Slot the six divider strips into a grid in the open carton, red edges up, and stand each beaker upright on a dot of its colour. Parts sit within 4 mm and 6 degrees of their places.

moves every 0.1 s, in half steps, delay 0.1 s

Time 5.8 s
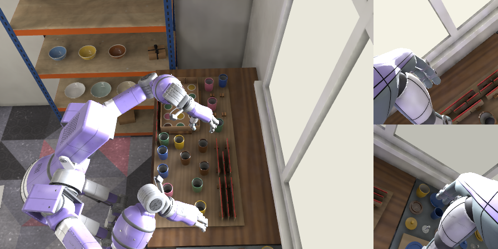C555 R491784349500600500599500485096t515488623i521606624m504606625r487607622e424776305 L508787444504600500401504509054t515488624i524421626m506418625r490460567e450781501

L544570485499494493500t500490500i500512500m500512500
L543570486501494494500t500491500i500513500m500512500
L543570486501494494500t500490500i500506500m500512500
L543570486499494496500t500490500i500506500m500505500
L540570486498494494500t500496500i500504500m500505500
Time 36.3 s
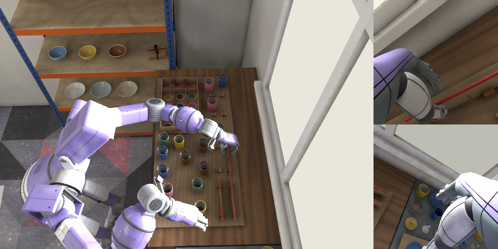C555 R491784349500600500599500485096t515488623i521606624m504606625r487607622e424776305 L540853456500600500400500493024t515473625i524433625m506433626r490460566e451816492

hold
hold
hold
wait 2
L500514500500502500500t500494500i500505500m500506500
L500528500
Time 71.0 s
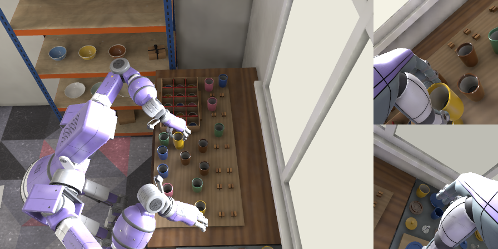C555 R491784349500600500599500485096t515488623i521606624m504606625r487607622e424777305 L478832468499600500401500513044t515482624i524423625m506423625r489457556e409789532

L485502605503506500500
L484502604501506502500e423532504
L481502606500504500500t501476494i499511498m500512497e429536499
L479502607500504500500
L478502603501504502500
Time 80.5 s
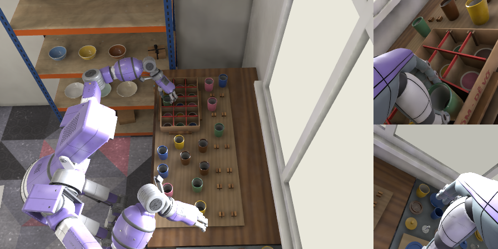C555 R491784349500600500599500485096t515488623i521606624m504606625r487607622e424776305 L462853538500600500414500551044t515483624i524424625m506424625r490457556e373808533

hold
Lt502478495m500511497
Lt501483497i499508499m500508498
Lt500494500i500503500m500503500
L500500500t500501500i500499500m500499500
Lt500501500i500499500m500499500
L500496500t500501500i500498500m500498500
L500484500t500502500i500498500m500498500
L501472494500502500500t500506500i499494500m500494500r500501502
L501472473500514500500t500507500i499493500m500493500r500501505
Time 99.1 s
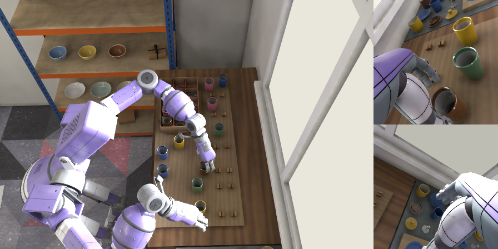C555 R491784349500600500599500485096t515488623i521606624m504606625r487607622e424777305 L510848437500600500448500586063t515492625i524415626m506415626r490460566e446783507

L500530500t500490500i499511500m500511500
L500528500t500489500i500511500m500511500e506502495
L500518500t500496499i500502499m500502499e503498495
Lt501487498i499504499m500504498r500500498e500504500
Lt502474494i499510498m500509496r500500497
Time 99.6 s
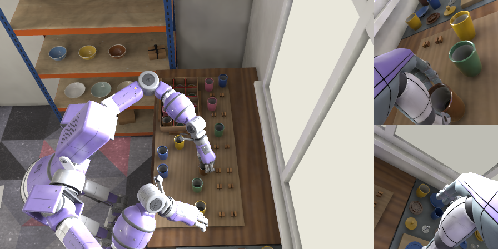C555 R491784349500600500599500485096t515488623i521606624m504606625r487607622e424776305 L510853437500600500448500586047t515485625i524423625m506424626r490460566e446784506

Lt503469492i499515498m500514496
Lr500500497
Lt503468490i498519496m500518495r500500497
L500498500t503468491
L500478500t502470492i498518497m500516496r500500497
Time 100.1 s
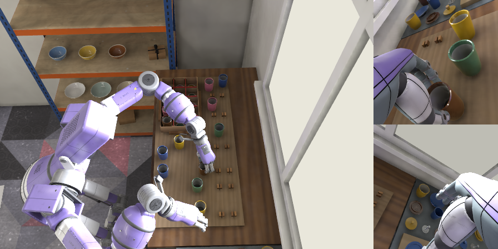C555 R491784349500600500599500485096t515488623i521606624m504606625r487607622e424776305 L510854437500600500448500586043t515482624i524423625m506424625r490460562e446784506

L501454504t502472493i498516497m500514496
L495430519t502475494i498513498m500512497r500499497
L488420539500498500500t502479495i498511498m500510497e469470528
L482430564500492500500t501482496i498509498m500509498r500499498e453472541
L477448583501488502500t501484497m500508498r500499498
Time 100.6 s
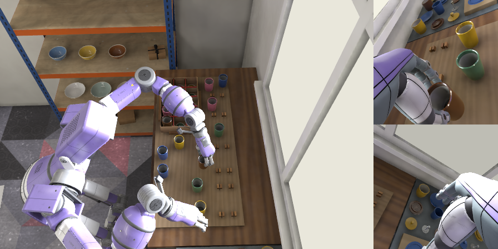C555 R491784349500600500599500485096t515488623i521606624m504606625r487607622e424776305 L509840442500600500448500585044t515482624i524424625m506425625r490459558e442780510

L475470596501486502500r500499499
L473484597500488500500t501480497i498511499m500510498r500499499
L473492600500488500500t502476495i498512498m500511497
L473498600501488502500t502473494i498514498m500512497
L471500601501488502500t502474494
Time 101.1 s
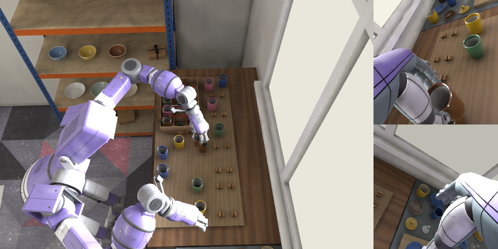C555 R491784349500600500599500485096t515488623i521606624m504606625r487607622e424776305 L502832467500600500438501578044t515483624i524424625m506425625r490457556e425782524

L473500600500488500500i499513498
L475500598500488500500t502475495m500511497
L473498600501488502500t502476495i499512498
L472500598501490502500t502477495m500510497
L473500600502490499500t502478495i498511498
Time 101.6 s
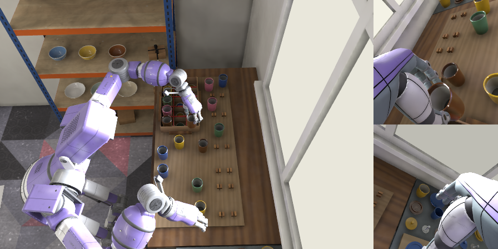C555 R491784349500600500599500485096t515488623i521606624m504606625r487607622e424776305 L495832495500600500429500571044t515483624i524424625m506425625r490457556e408790532

L473500600500490500500t501480496m500509498
L473498597501492502500i498510498
L473500600501492502500
L473500600500492500500
L472500598500492500500
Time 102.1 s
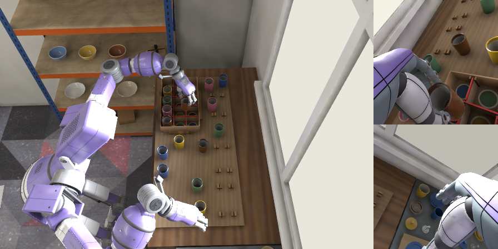C555 R491784349500600500599500485096t515488623i521606624m504606625r487607622e424776305 L487832523500600500423500564044t515483624i524424625m506425625r490457556e398794534

L473502600503490500500
L475502596503488500500
L474504591501488502500
L480504570500486500500
L488504546500486500500
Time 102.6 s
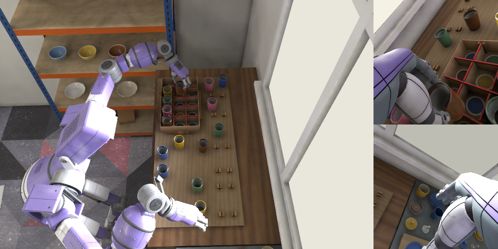C555 R491784349500600500599500485096t515488623i521606624m504606625r487607622e424776305 L480833550500600500417500556044t515483624i524424625m506425625r490457556e397794535

L495504522
L498502507503498500500
L500500500
hold
hold
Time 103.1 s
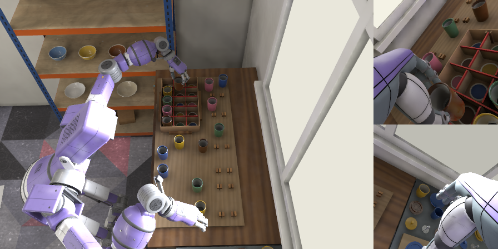C555 R491784349500600500599500485096t515488623i521606624m504606625r487607622e424776305 L478834556500600500414500551044t515483624i524423625m506425625r490457556e396794535

hold
L502498499
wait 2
L499500498
hold
L500500500
L500512500
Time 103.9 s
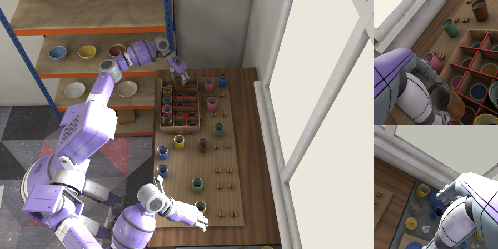C555 R491784349500600500599500485096t515488623i521606624m504606625r487607622e424776305 L478834556500600500414500551044t515483624i524423625m506425625r490457556e396794535

L503536500
L503558500
L502572499
L500568500
L500552500
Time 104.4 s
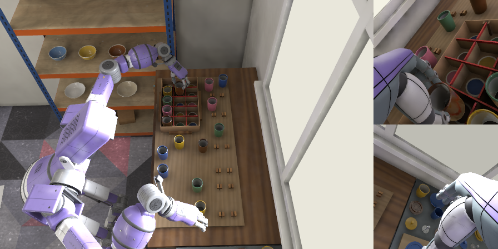C555 R491784349500600500599500485096t515488623i521606624m504606625r487607622e424776305 L479845556500600500414500551044t515483624i524423625m506425625r490457556e396795535

L500530500
L500512500
hold
Lt502479495i499512498m500510497
hold
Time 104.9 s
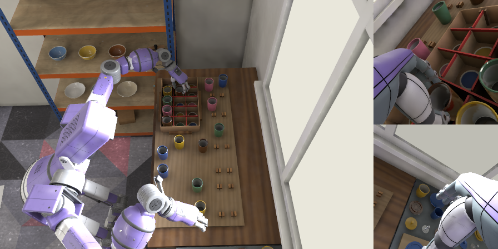C555 R491784349500600500599500485096t515488623i521606624m504606625r487607622e424776305 L479853556500600500414500551044t515483624i524424625m506425625r490457556e397795534

Lt501489499i499506500m500505499
L500500500t499500500i499500500m500500501
Lt500501500i500499500m500499500
L500500500t500501500i500498500m500498500
L500492500t500501500i500498500m500497500
L500476500t500502500i500497500m500497500
L497470487500506500500t500507500i500492500m500492500r500501504
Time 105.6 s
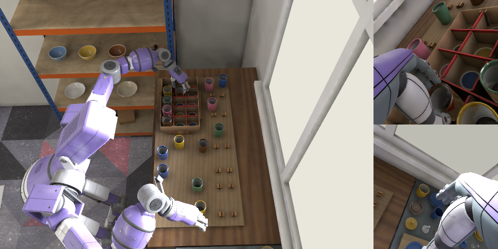C555 R491784349500600500599500485096t515488623i521606624m504606625r487607622e424776305 L479851556500600500414500551050t515486624i524421626m506422626r490457556e397795534

L493476467500516500500t500506500i500494500r500503506
L490482444500524500500r500502508
L485486419498528501500t500501500
L481490404498526501500r500500504e466514499
L479494398500520500500
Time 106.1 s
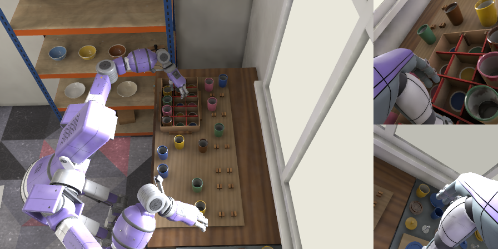C555 R491784349500600500599500485096t515488623i521606624m504606625r487607622e424776305 L476846541500600500425500566062t515492624i524415626m506415626r490460564e392795535

L479496398500518500500
L479498398498516501500r500500501
L482498399497514500500
L482498399497514500500e489506499
L480500400498514501500e494506499
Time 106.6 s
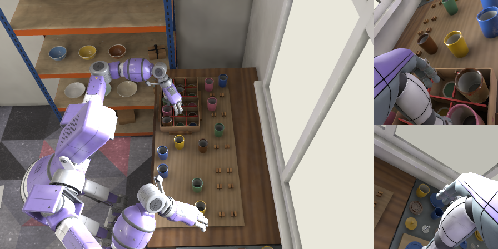C555 R491784349500600500599500485096t515488623i521606624m504606625r487607622e424776305 L470845513500600501436500577062t515492624i524415626m506415626r490460566e384797535

L480500397498514501500
L482500399497514500500
L482502399499514498500
L480504400500516500500
L480504400498518501500
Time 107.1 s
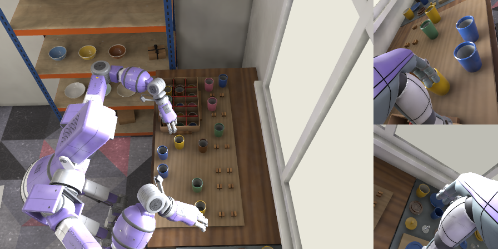C555 R491784349500600500599500485096t515488623i521606624m504606625r487607622e424776305 L464845485500600501447500585062t515492624i524415626m506415626r490460566e385797535

L480506400498520501500
L481508404498524501500
L484510420499526498500
L490512446499524498500
L494510471498518501500
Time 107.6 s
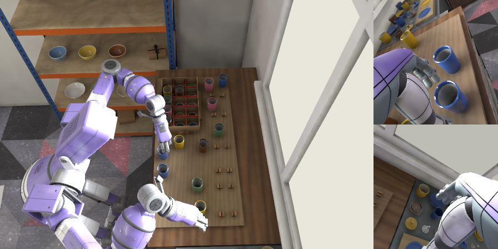C555 R491784349500600500599500485096t515488623i521606624m504606625r487607622e424776305 L459847461500600501466500594062t515492624i524415626m506415626r490460566e398794534

L498506491498508501500
hold
L500500500
hold
L500508500t500494500i500505500m500506500
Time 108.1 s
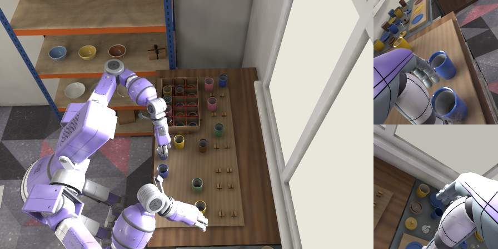C555 R491784349500600500599500485096t515488623i521606624m504606625r487607622e424776305 L459848459500600500472500596062t515492624i524415626m506415626r490460566e402793534

L500524500t500489500i500511500m500511500
L500530500t500499500i500501500m500501500
L500522500t500490499i499504500m500504499r500500499
L500512500t501479496i499510498m500510497r500500497
Lt503466491i498518497m500517495
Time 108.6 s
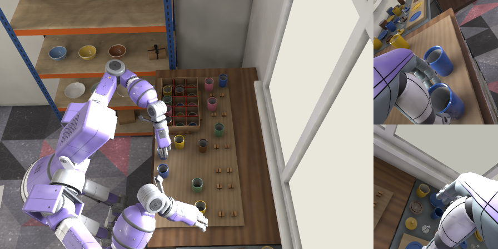C555 R491784349500600500599500485096t515488623i521606624m504606625r487607622e424776305 L459853459500600500472500596047t515483624i524421626m506421625r490460565e403793533

Lt503468491m500516496r500500497
Lt503467490i498518496m500517495r500500497
hold
Lr500500497
L500488500t502469491i499516497m499516496r500499497
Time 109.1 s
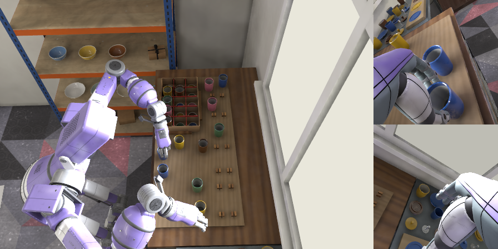C555 R491784349500600500599500485096t515488623i521606624m504606625r487607622e424776305 L459854459500600500472500596044t515482624i523423625m506423625r490460561e403794533

L501464502t502472492i499515497m499515496
L504440517500498500500t502474494i499514498m500513497r500499498
L510426541500494500500t501477494i499512498m500512497r500499498
L516428567500488500500t501478495m500511497e461510506
Re504504502 L520446584500482500500t501480496i499511499r500499499e458516506
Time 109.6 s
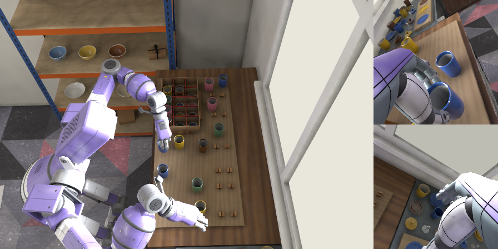C555 R491784349500600500599500485096t515488623i521606624m504606625r487607622e424776305 L460840465500600500469500595044t515482624i524423625m506423625r490458557e399793534

L524462599500478500500m500511498r500499499e458514503
L525476603500480500500t501479495e467510501
L524488605501484502500t501478495e476508502
L525492606503484500500e487504500
L526498605503486500500e497502500
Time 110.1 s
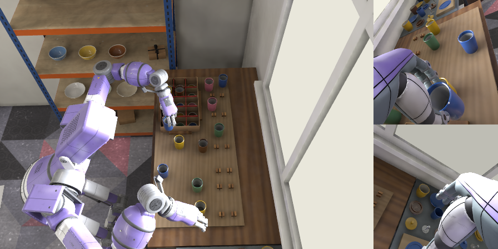C555 R491784349500600500599500485096t515488623i521606624m504606625r487607622e424777306 L467832492500600499453501588044t515482624i524423626m506423626r490457556e389796535

L528500607500488500500
L525500603500490500500
L526500605503488500500
L525502603503484500500
L525504601503482500500
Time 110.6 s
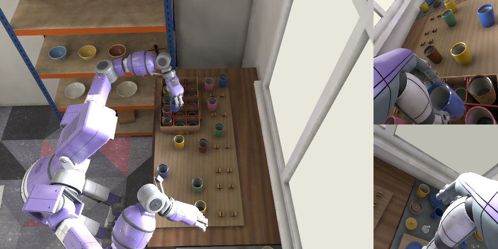C555 R491784349500600500599500485096t515488623i521606624m504606625r487607622e424777306 L474832521500600499442501582044t515482624i524423626m507423626r490457556e391796535

L522506590503482500500
L517506561502482499500
L511504535502484499500
L503502513t503478496i498511498m499512497
hold
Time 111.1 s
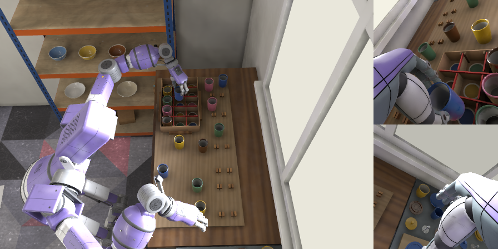C555 R491784349500600500599500485096t515488623i521606624m504606625r487607622e424777306 L479834539500600499430500572044t515482624i524423626m506423626r490457556e396794535

hold
L500516500
L501534502t501477495m500511497
L501548502
L502556499
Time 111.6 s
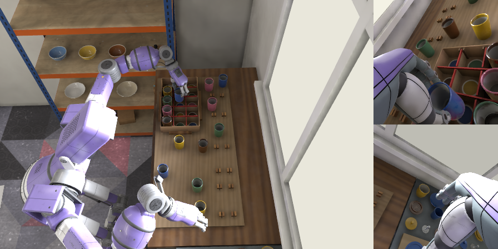C555 R491784349500600500599500485096t515488623i521606624m504606625r487607622e424777306 L479839539500600500430500572044t516483624i523423626m506424626r490457556e396794535

L502556499
L500552500t500477495i499512498
L500538500
L500526500
L500514500
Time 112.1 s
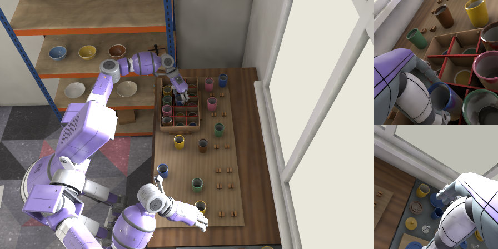C555 R491784349500600500599500485096t515488623i521606624m504606625r487607622e424777306 L479852539500600500430500572044t515482624i523423626m506424626r490457556e396794535

hold
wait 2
L500502500t500488498i500506499m500505498
L500500500t499500500i500500501m500501500
Lt500501500i500499500m500499500
L500498500t500501500i500498500m500498500
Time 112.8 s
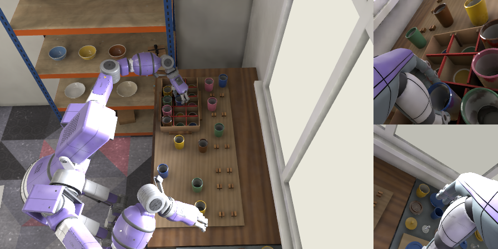C555 R491784349500600500599500485096t515488623i521606624m504606625r487607622e424777306 L479853539500600500430500572046t515484624i524423626m506423625r490457556e396794535

L499484498t500501500i500498499m500498500
L501470494t500502500i500497500m500497500
L500468474500508500500t500508500i500493500m500493500r500501504
L501474450500518500500t500507500i500494500r500503506
L500482425500522500500t500504500r500503507
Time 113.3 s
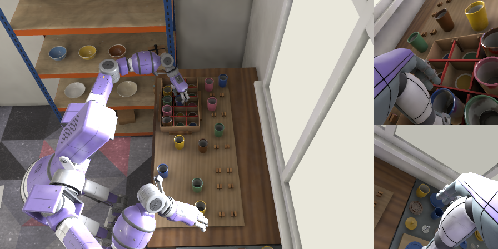C555 R491784349500600500599500485096t515488623i521606624m504606625r487607622e424777306 L479848536500600500432500573054t515488625i524418626m506419625r490457556e395794535

L502490408500520500500i500499500r500501506
L501496401498518501500m501500500r500500504
L500498399498516501500
L501498401500516500500r500500501
L501500401500518500500r500500501
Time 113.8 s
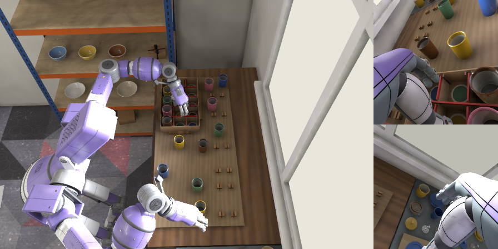C555 R491784349500600500599500485096t515488623i521606624m504606625r487607622e424777306 L479845512500600500446500584062t515492625i524414626m506415625r490460565e396793535

L501502401498518501500
L501502401497516500500
L501506401499518498500
L502508411500520500500
L501514432498520501500
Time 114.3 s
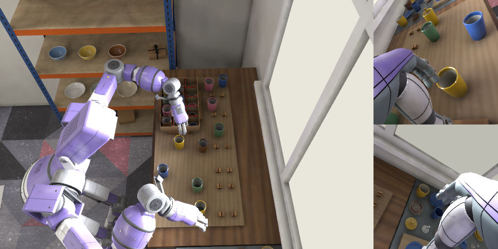C555 R491784349500600500599500485096t515488623i521606624m504606625r487607622e424777306 L479846485500600500461500592062t515492625i524414626m507415625r490460566e404793533

L501516458498516501500
L500512482499508498500
L499504496
hold
hold
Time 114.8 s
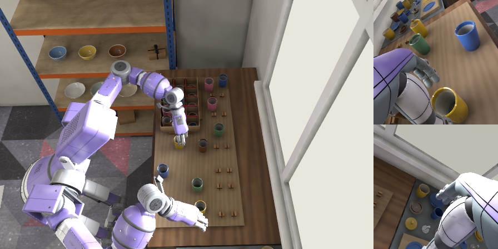C555 R491784349500600500599500485096t515488623i521606624m504606625r487607622e424777306 L479848474500600500472500596062t515492625i524414626m507415625r490460566e410793531

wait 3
L500500503
hold
L500500500
hold
hold
L500516500t500495500i500505500m500506500
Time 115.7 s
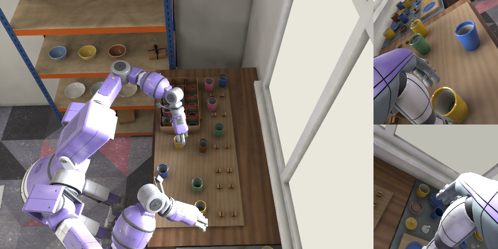C555 R491784349500600500599500485096t515488623i521606624m504606625r487607622e424777306 L479848474500600500472500596062t515492625i524414626m507415625r490460566e410793531

L500530500t500489500i500510500m500511500
L500528500t500489500i500511500m500511500
L500516500t500493499i500503499m500503499r500500499
L500508500t501483497i499506499m499507498r500500497
Lt503470492i498512498m499512496
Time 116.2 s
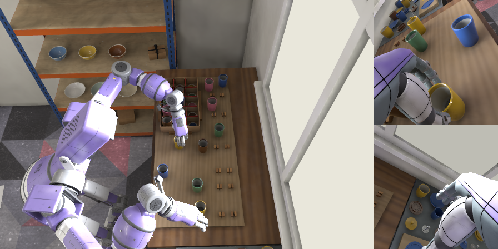C555 R491784349500600500599500485096t515488623i521606624m504606625r487607622e424777306 L479853474500600500472500596046t515484625i524423626m507424625r490460566e411794531

Lt503469492i498515498m499514496r500500497
Lt503467490i499519496m500518495r500500497
Li499519496
L500500500t502469491i499518496m500516495r500500497
L498482501t502471492i498515497m500515496r500499497
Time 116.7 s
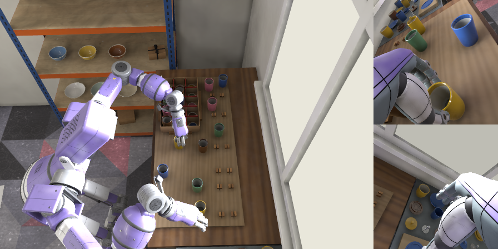C555 R491784349500600500599500485096t515488623i521606624m504606625r487607622e424777306 L479854474500600500472500596043t515482624i524423625m506425625r490460561e411794531

L500458503t502474494i498514498m500513497
L500432516t502477495i498512498m500511497r500499498
L500420531t502480496i499510499m500510498r500499498
L501430551500488500500t501482497m500509498
L500450570501474502500t501483497i499509499r500499499
